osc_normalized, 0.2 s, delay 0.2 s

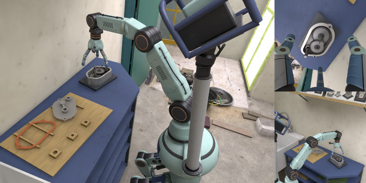R 525 -227 1017, 1 -1 -100, 97 -24 1, 142, tips 0 -81 147, 70 40 147, -71 41 147. Base. Camera 86 788 1607, 12 -80 -59, -97 -23 11

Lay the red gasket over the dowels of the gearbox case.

[0.002, 0.008, 0.000, -0.004, -0.019, 0.000, -0.90, 0.000, 0.081, 0.000, -0.063, -0.037, 0.000, 0.072, -0.036, 0.003, 0.000, 0.000, 0.000]
